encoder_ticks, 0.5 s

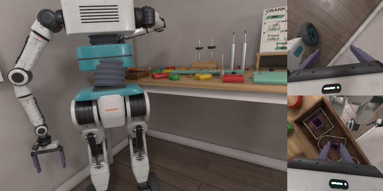R joints 92 33 -103 114 -80 81 -102, 325 -107 860, -24 0 -97, -1 100 0, 40. L joints -6 40 -78 49 12 -9 69, 41 401 361, 0 0 -100, 0 100 0, 128. Torso joints 345. Base. Camera -868 -26 988, 95 -17 -26, -20 -98 -7
3090,2423,878,3343,1137,2971,891,40,1977,2499,1166,2601,2181,1948,2832,128,345,0,0,2048

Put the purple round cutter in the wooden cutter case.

3150,2432,921,3296,1167,3021,856,50,1977,2500,1166,2604,2181,1947,2832,128,344,0,0,2048
